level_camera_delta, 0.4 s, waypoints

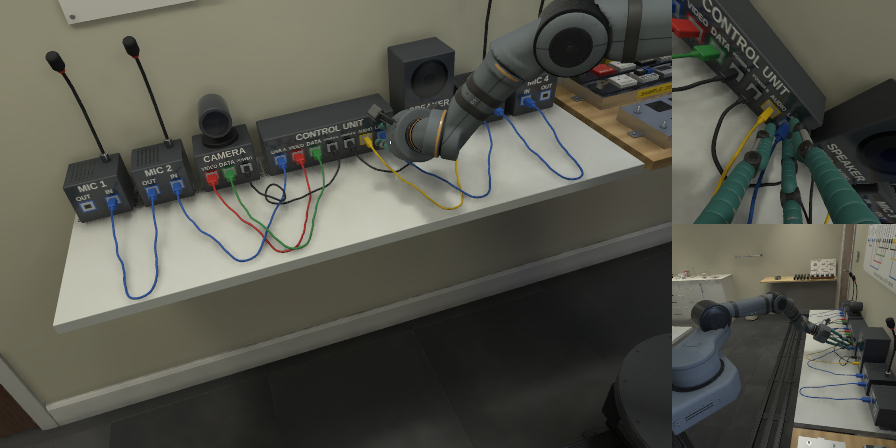R 50 571 1003, -28 45 85, -14 -89 43, 27. Base. Camera 1389, -7 63 78, 99 11 0

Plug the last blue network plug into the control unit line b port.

R503488493500500500500 B500500500
